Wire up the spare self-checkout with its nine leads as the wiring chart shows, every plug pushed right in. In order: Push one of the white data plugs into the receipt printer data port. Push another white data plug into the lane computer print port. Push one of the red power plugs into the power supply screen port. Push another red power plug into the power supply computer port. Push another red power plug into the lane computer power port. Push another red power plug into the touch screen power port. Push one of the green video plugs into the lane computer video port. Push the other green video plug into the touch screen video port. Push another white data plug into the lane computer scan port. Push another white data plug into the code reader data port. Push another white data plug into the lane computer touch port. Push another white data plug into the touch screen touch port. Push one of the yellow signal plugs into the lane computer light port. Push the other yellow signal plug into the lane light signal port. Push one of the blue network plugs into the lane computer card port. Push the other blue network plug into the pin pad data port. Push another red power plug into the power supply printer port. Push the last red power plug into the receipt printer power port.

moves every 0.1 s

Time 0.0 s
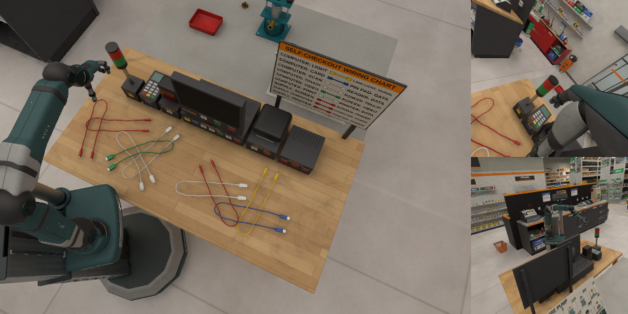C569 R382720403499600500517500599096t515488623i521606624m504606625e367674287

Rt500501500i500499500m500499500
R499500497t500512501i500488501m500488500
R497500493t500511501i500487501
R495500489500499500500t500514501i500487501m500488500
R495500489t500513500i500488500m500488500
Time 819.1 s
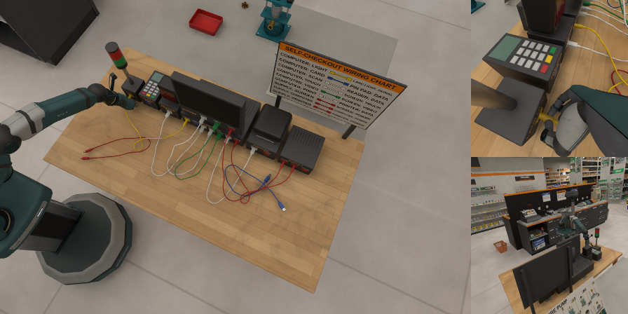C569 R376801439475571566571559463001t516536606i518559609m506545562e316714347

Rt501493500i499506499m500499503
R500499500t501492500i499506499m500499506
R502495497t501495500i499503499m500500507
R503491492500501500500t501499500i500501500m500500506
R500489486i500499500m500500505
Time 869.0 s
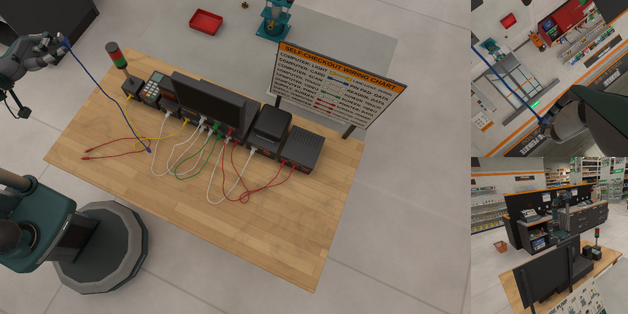C569 R404633371598484515485500599003t515534624i516559626m507545562e300673276

R494505519500496500500
R494505520500496500500
R494506519500496500500
R494506519500496500500
R494506519500496500500
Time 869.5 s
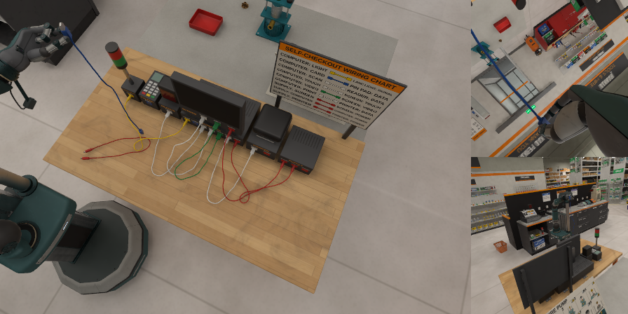C569 R401636381597485521479500598003t515534624i516559626m507545562e302673279

R495505519500496499500
R494505519500496499500
R494506520500496500500
R494505519500496500500
R494505519500497500500
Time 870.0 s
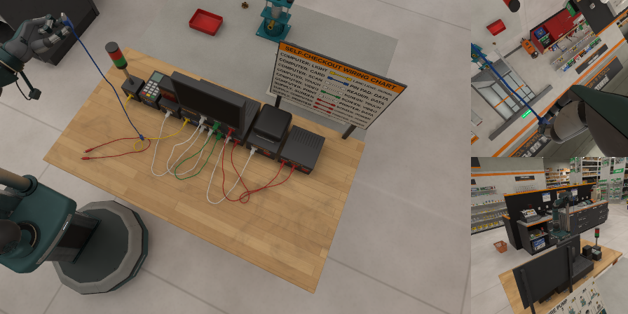C569 R399639391595484526474500597003t515534624i516559626m507545562e305674283

R494506519500497500500
R494506519500497500500
R494505519500497500500
R495505519500497500500
R494505519500497500500
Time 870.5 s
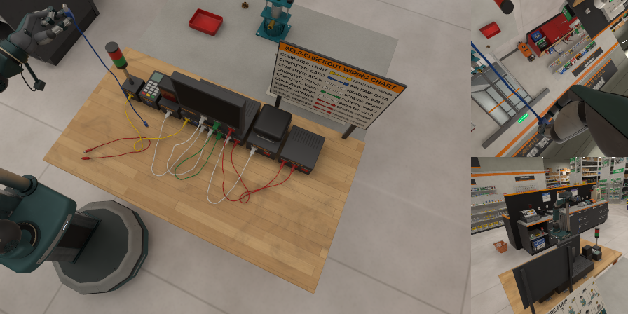C569 R396642400594485531469500595003t515534624i516559626m507545562e308674287

R494506520500497500500
R494505519500497500500
R494506519500497500500
R494506519500497499500
R494506519500497499500
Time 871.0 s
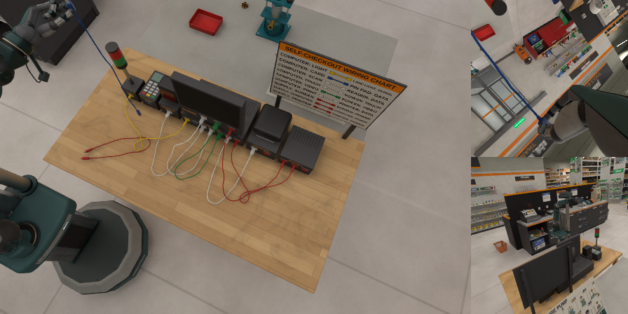C569 R393645411592484535464501593003t515534624i516559626m507545562e310675293

R495505518501497500500
R495504515
R496502509500498500500
R498500503
hold
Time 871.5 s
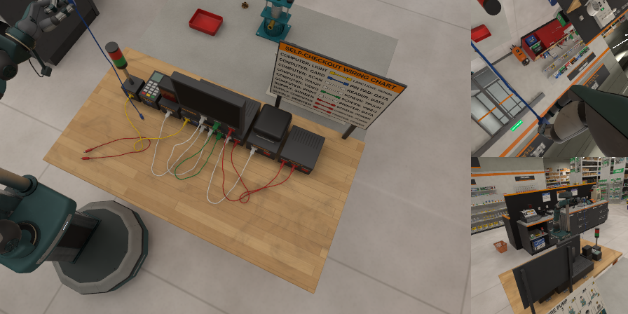C569 R392646416591484537462500593003t515534624i516559626m507545562e312676296

hold
hold
R500500500500500500500
hold
hold
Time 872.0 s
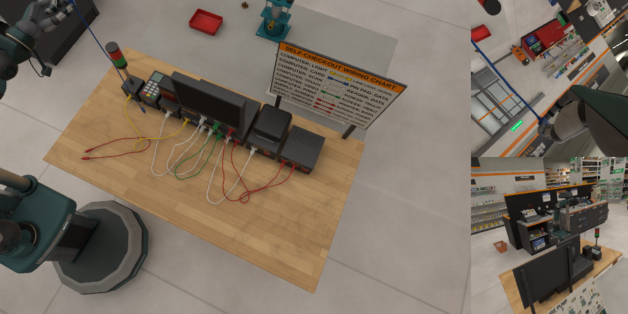C569 R392646416591484537462500593003t515534624i516559626m507545562e312677296

hold
hold
hold
hold
hold
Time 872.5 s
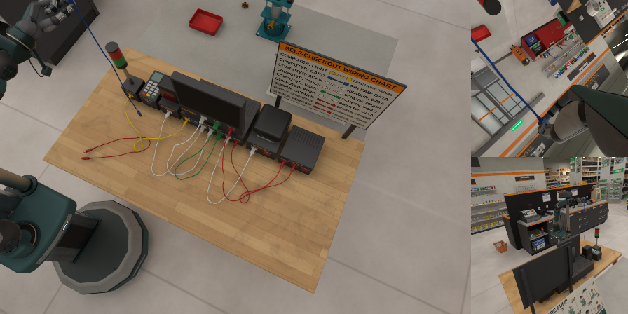C569 R392646416591484537462500593003t515534624i516559626m507545562e312677296

hold
hold
hold
hold
hold
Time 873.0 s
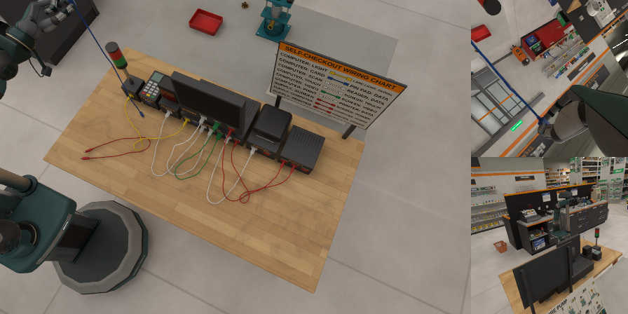C569 R392646416591484537462500593003t515534624i516559626m507545562e312677296

Rt502510497i501491497
hold
hold
hold
hold
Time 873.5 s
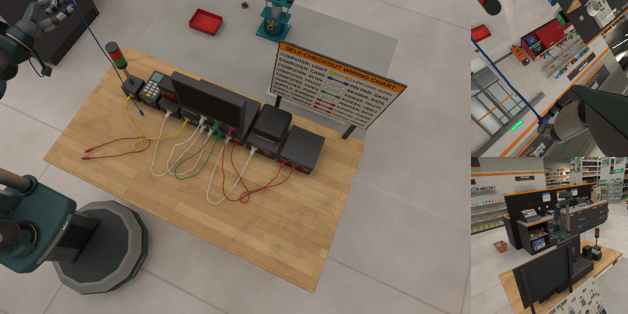C569 R392646416591484537462500593003t516534624i516559626m507545562e312677296

hold
hold
hold
hold
R500507496
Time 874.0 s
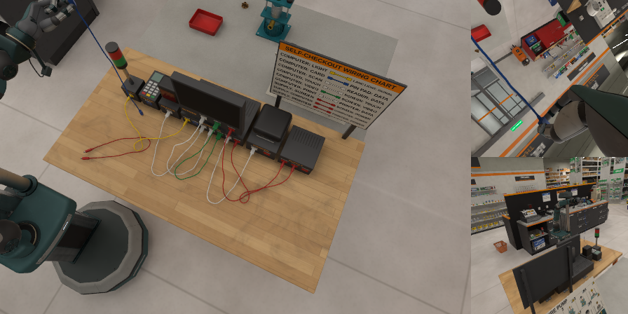C569 R392646416591484537462500593003t516534624i516559626m507545562e312677296

R500516491500501500500
R500527484
R502533479501502500500t500510497i501490497
R507535473502503500500t500512496i502488496
R512533468503505501500t500514495i502486495
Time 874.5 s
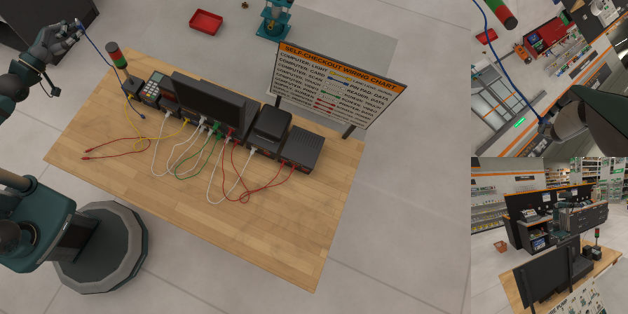C569 R393661406593483533466498594003t516534624i516559626m507545562e307674288

R517529464504506501500t501516495i503484495
R519526463505506501500t501517494i503482493
R519526463505507501500t502519493i504480492
R518528463505506501500
R515530464505506500500
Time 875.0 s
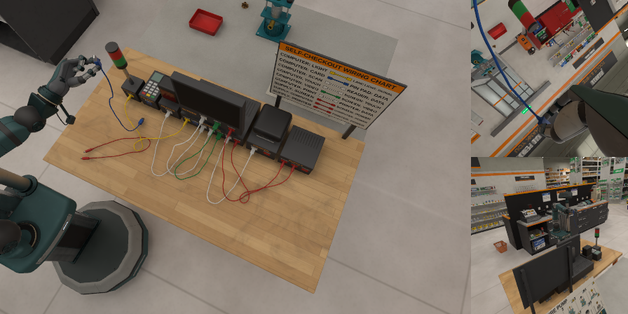C569 R402676387596482522476489596002t515535624i519558626m506545562e303673280

R512533465504506500500
R508536468504505501500
R504539470503504501500
R502540471503504501500
R502540472503504501500t505518493
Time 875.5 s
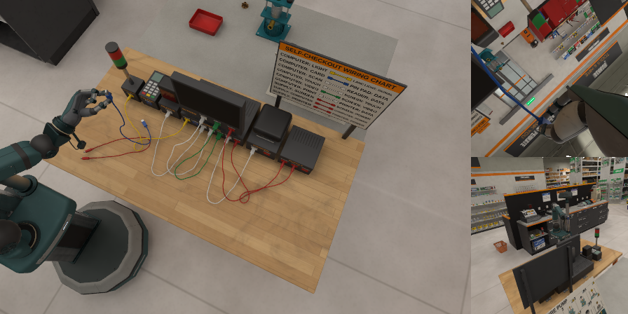C569 R404695371597482514483483597002t514535624i520558626m506545562e300673276

R501541472503504501500
R501541473503504500500
R501541473503504500500
R501541473503504501500
R501540473503504501500
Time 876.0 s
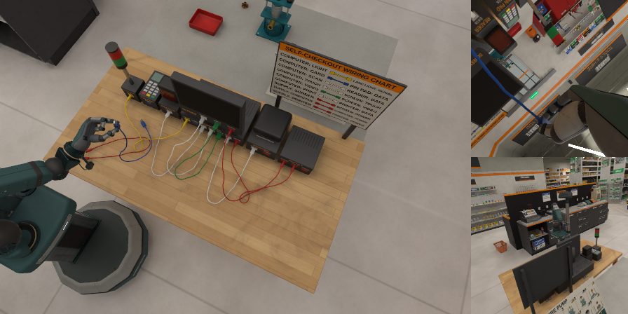C569 R404716358598483507489477597002t515535624i520558626m506545562e302673278

R500536475502504500500t505518493
R501528480502503500500
R501519486501502500500
R501510492t504513496i498486495
R501503497500501500500t503508498i498490497
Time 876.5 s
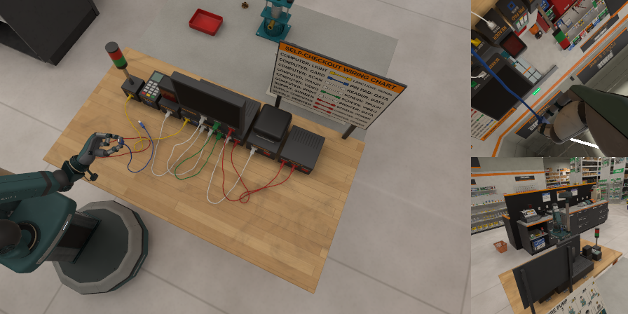C569 R403727350598482503493475597002t518534624i517558626m506545562e308674282

R501500499
Rt500509498i501491497
hold
hold
R500500500
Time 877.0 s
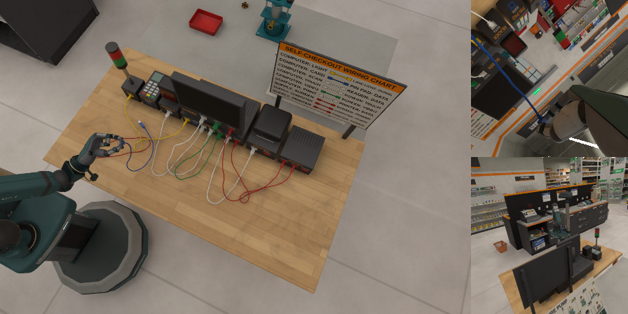C569 R404727350598482503493475597003t518534624i516559626m507545562e308674282

hold
hold
R497503504497500499500
R494506509493499499500
R490511516488498498500t499509497
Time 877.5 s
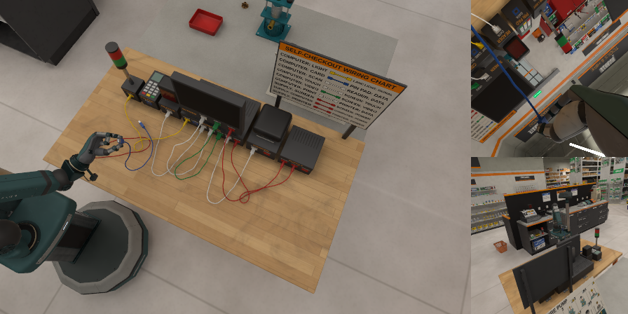C569 R402729353598482505492482598003t518534624i516559626m507545562e308674283

R487514521484497497500
R484517524482496497500
R483517524481496497500t499511496i502489496
R481517522481495496500t499513496i502487495
R480517522481495495500t500515496i503485495
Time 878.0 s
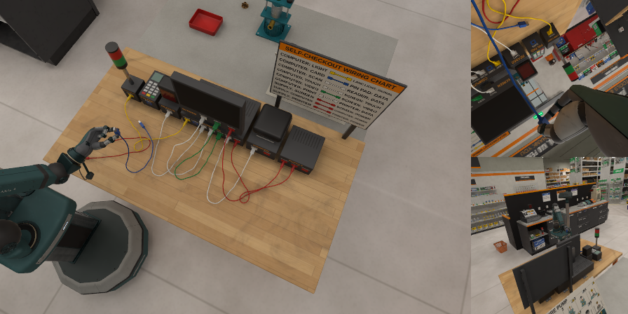C569 R394738364596478518485515598003t516534624i516558626m507545562e308674284

R479517521482494495500t501516495i503483494
R478517520482493496500t501518494i503482493
R476517519482493497500t501518493i503480492
R474517518481492497500
R473518517482491498500
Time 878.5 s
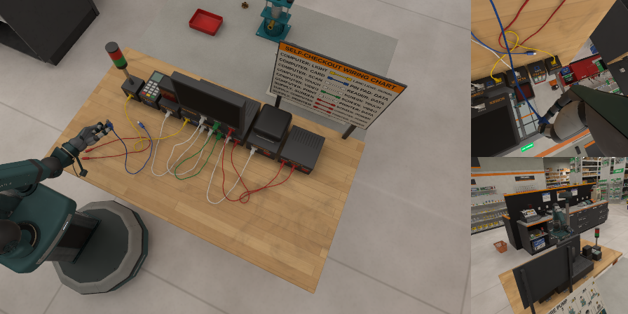C569 R382747375591480537476547585002t516534624i516558626m507545562e306674285

R473518517482491499500
R474518517482491500500
R475519516482490500500
R477520514482491502500
R480522513482492504500
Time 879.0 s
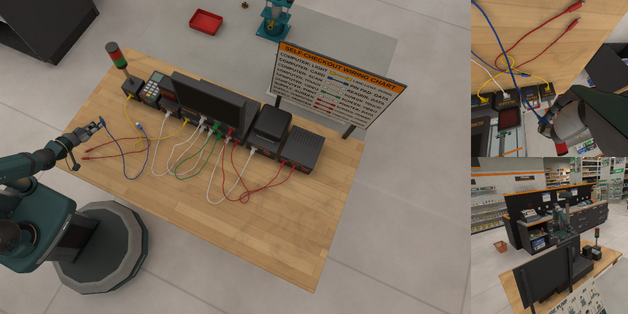C569 R370758383584496554464570561002t516535624i517558626m507545562e305674285

R485522510482494506500
R489524508482496508500
R492523506482498509500
R493523506482498510500
R494524505482499510500
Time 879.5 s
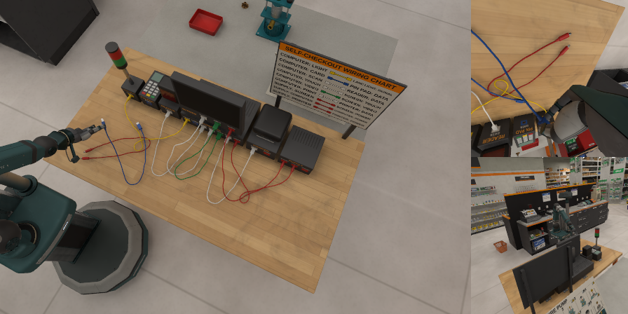C569 R365771387579526556450579534002t516535624i517558626m507545562e307675290

R495524505482499509500t501515495i502483494
R495524506482499509500t501514496i502485495
R495524506482499509500t501512496i502487495
R495524506482499509500t500508498i501490497
R495524506482499509500
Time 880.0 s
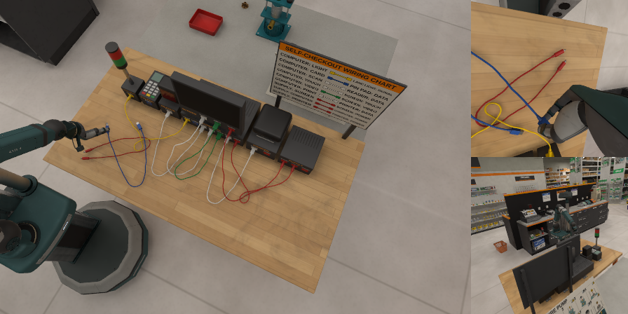C569 R362785389571554545437577508003t516534624i516559626m507545562e312678302

R495525507482499509500
R495525508482499508500t501509497
R494525513484499507500
R494523519488499506500t501510497
R494519525493499504500t501512497i502487496
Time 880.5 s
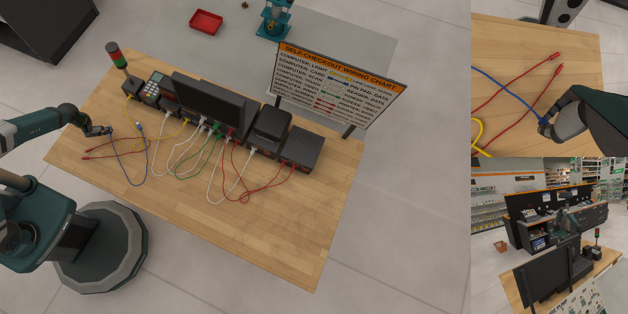C569 R359798395562573528427567487003t516534624i516559626m507545562e318687319

R495515526t501514496i502486495
R495512519t502515495i503484494
R497509511t501517494i503482493
R499505504t502515495i503484494
Rt501510497i502490497
